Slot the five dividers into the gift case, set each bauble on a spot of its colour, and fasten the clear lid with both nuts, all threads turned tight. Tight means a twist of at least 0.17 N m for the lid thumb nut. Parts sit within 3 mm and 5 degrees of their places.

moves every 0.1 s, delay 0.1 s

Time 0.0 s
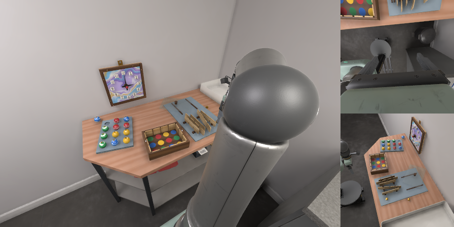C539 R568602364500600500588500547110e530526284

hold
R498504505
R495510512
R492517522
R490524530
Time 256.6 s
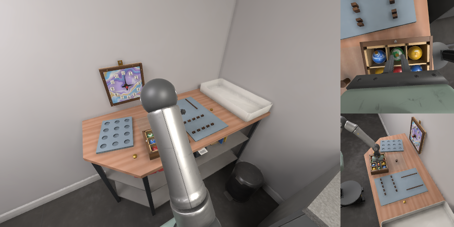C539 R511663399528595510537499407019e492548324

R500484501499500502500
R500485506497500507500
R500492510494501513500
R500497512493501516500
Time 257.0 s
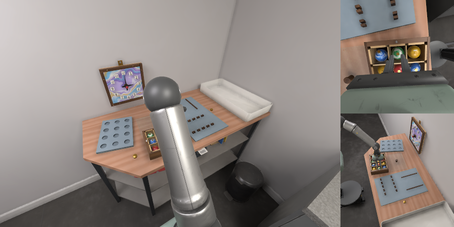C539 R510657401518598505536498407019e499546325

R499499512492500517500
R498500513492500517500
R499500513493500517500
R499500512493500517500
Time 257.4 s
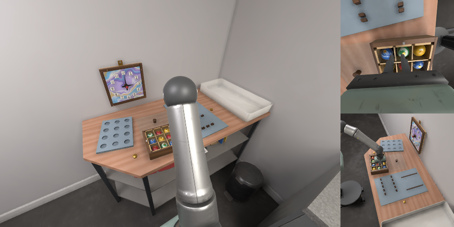C539 R510657406496600495537497407019e511551333

R499499513492500518500
R499499513492500518500
R499500512493500517500
R499503510494500514500
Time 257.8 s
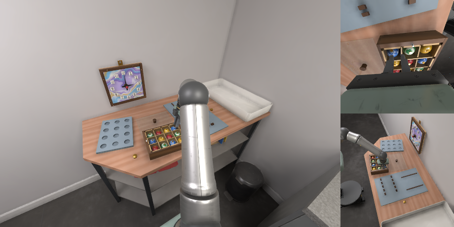C539 R509657413467593482538496408019e522561343

R499506508496501510500
R499505504498501505500
hold
R500500500
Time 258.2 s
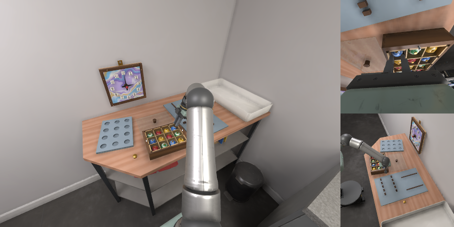C539 R509658415459589479538496407019e526566346

hold
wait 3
R499506500499499501500
R498511499498499501500
R498512499
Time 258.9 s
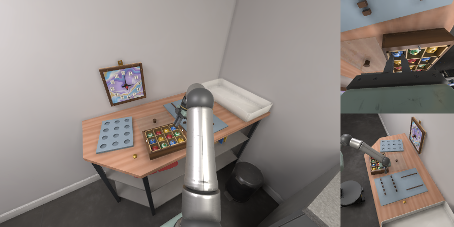C539 R509661414458588477538495408019e526568347

R498510499
hold
hold
R500500500500500500489
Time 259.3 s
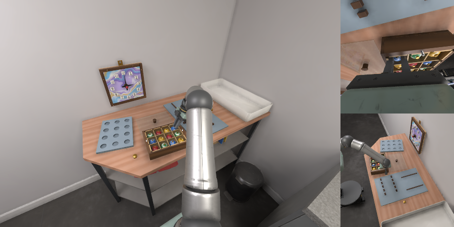C539 R508663414458588477538494408019e526569348

hold
hold
hold
R499500500500500500497
R499500500500500500506
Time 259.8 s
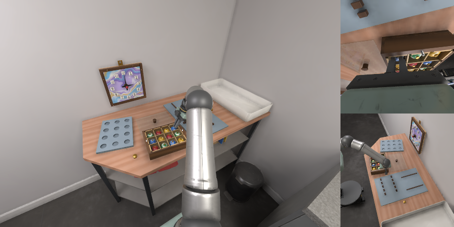C539 R508663414458588477538494408008e526569348

hold
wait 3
R500499500503500494500
R499497499506500488500
R497496498507500486500
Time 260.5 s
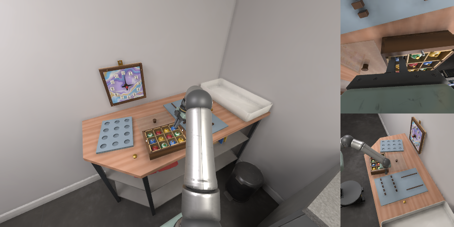C539 R508663414466592481538495408009e522565346

R498497498507500485500
R498498499507500485500
R497499498507500486500
R498500498507500486500
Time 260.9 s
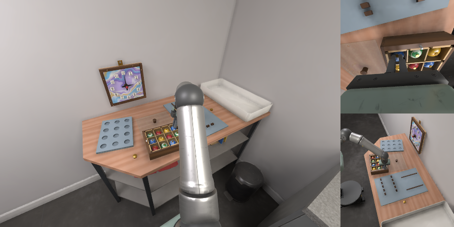C539 R507662414485598490537496407009e512558340

R498499499508500485500e478489487
R498499498507500485500
R498500498507500486500
R498501499507500486500
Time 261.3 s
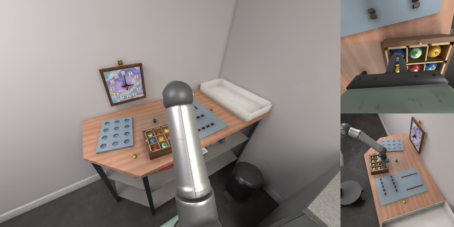C539 R506662413509600502537499407009e501554335

R498500499506500488500
R499499499504500493500
hold
hold
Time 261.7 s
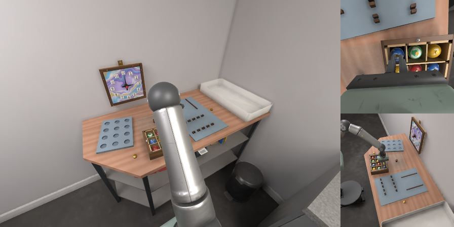C539 R506662412521597509536501407009e495554332

hold
R500502500500500497500
R500503501500500495500
R500502501500500496500
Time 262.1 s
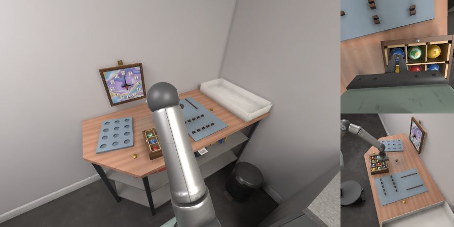C539 R506662412523597509536500407009e492555332

R501501500500500498510
R500501499500500500500
hold
hold
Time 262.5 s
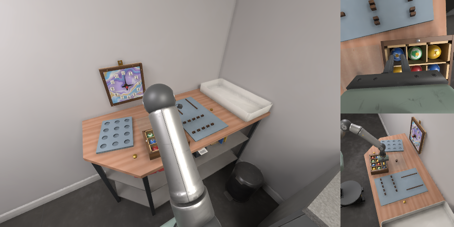C539 R506663412526596509536499407019e492555332

hold
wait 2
R500501500500500500489
hold
hold
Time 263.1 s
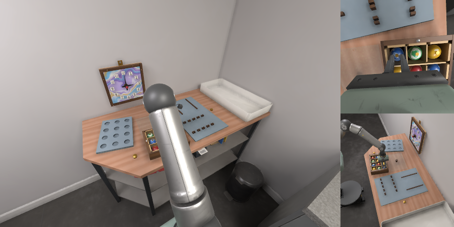C539 R506663412525596509536499407009e492555332

hold
R500500500
R500499500
hold
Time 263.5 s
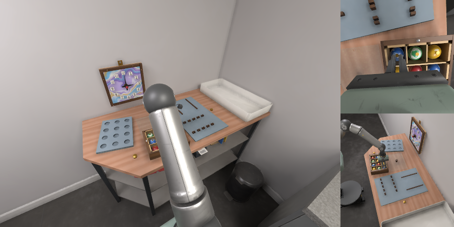C539 R506663412526596509536499407009e492555332

R499499500
R498499499
R499500499
R500501500
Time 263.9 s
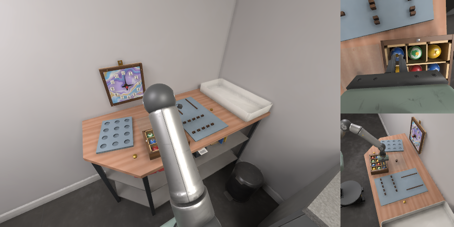C539 R505663412525596509536499407009e492555332

hold
R500500500500500500510
hold
hold
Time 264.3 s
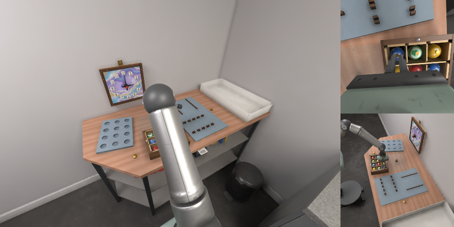C539 R505663412525596509536499407019e492555332

hold
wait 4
R499492500
R498485501500498500500
R494483506499492501500
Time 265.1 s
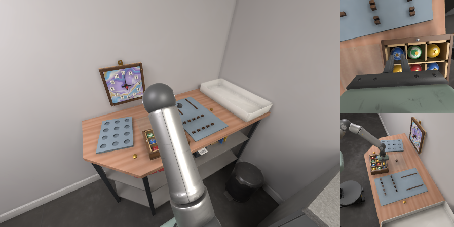C539 R505659412525596509538499407019e492554331

R489487511499486502500
R486491512499483503500
R484494512498483503500
R485496513498482503500
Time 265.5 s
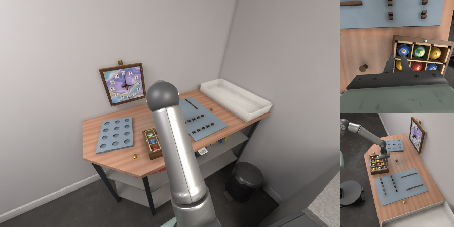C539 R498655418518598512561499421019e495553332

R485498513498482503500
R485498513498482503500
R484499513498482502500
R484500513498482502500
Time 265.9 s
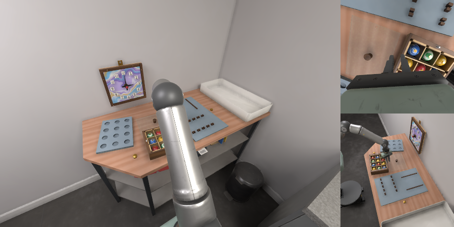C539 R491654424511599513581499441019e498556335

R485500512497482502527
R485500512497482502500
R485500512497482502500
R485500512497482502500
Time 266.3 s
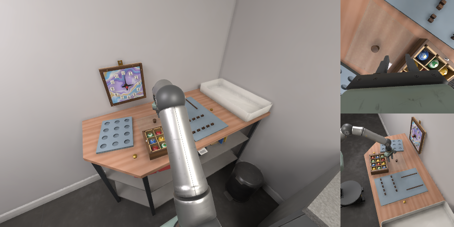C539 R485654429505599510594499466046e500561340

R485501512497482501500
R485502512497482501500
R485502512497482501500
R486503512497482501500
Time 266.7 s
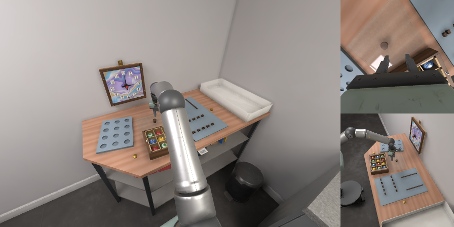C539 R478655435501600506600500493046e501569346

R485504511497482500500
R485506511497482500500
R486508511497482500500
R488513510497485500500
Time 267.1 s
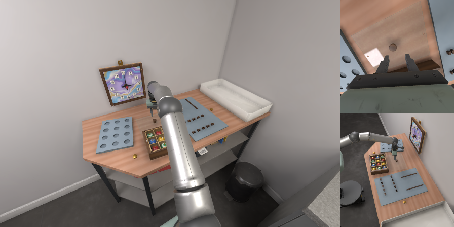C539 R472658439500600501598500520046e499582353

R491517507498489500500
R495516504499494500500
R499511502
R500506500
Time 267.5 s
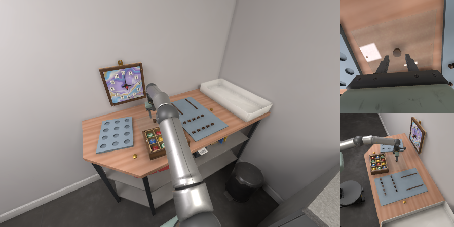C539 R470664441500600500596500528046e497591356

hold
hold
hold
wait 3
R500509500
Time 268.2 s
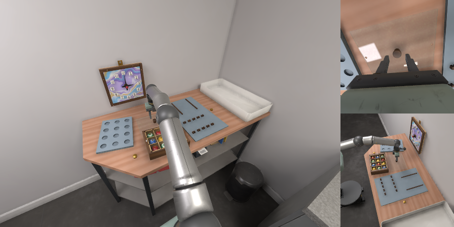C539 R470664441500600500596500528046e497591356

R500519500
R500522500
R500517500
R500509501
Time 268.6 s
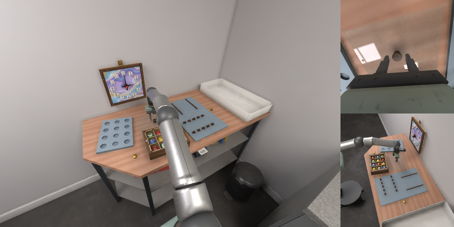C539 R470671441500600500596500528046e497594356

hold
hold
R500500500500500500460
R500500500500500500460
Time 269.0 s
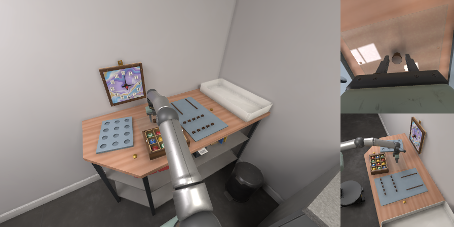C539 R470673441500600500596500528040e497595357

R500500500500500500460
hold
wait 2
R500490500
R500479500
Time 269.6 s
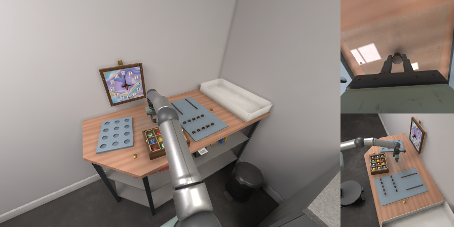C539 R470672441500600500596500528028e497594356

R500467500
R499462500
R499464500
R500469499
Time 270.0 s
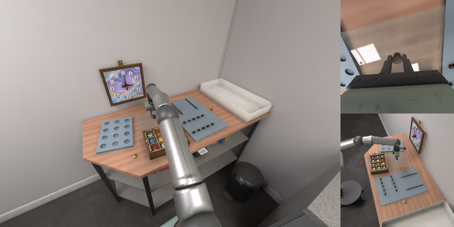C539 R470659441500600500596500528028e497589355

R504478493
R507485486
R512489474500501500500
R516493463
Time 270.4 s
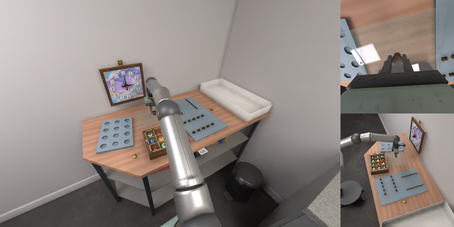C539 R472650436500600500596500528028e500575349

R520495455500501500500
R522497453
R522498452499501500500
R521499452
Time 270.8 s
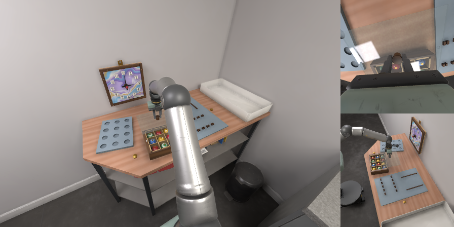C539 R481649417499600501597500526028e507553335

R521500453499501499500e515470470
R520501456
R517501464499501500500
R512502474
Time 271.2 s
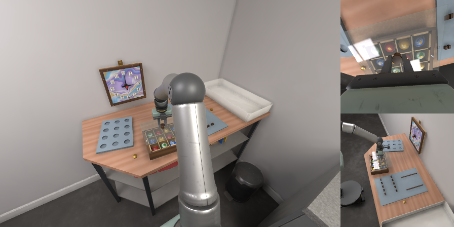C539 R490649396500600500597500525028e512542322

R507505486
R502506495
R500504500
R500501500
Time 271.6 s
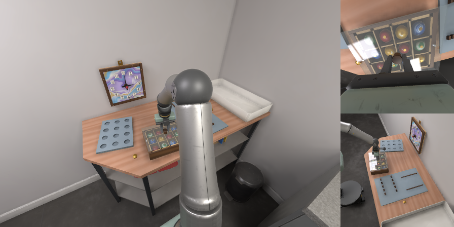C539 R492652392500600500597500524028e513541321

hold
hold
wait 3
R499502500
R499505500
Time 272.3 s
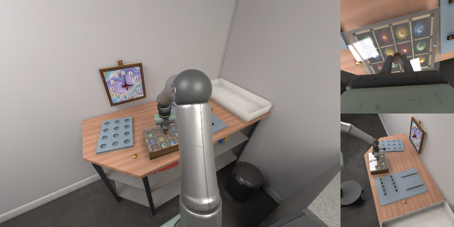C539 R492652392500600500597500524028e513541321

R500507500
R500507500
R500507500
R500506500
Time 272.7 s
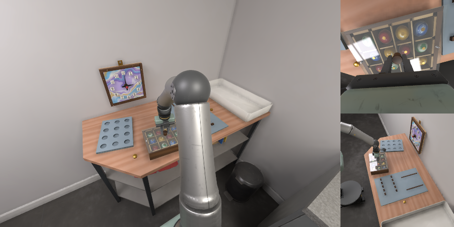C539 R492656392500600500597500524028e512542323

hold
hold
R500500500
R500501500500500500518
hold
